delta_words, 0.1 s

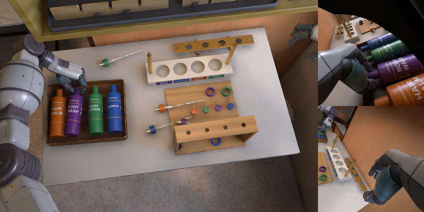R 485 925 541, -23 95 20, -72 -31 62, 50, tips 21 23 153, 30 93 155, 6 93 154. L -338 1158 484, 3 96 -27, -100 0 -9, 4, tips 20 -41 152, 26 -78 155, 9 -54 82. Base. Camera 1195, 0 94 34, 100 0 0

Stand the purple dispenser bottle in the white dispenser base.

R right 0 open 1t500500500m500499499 L up 12 near 1 tipaway 3 close 4t505468487i504535485m500500498 B500500500
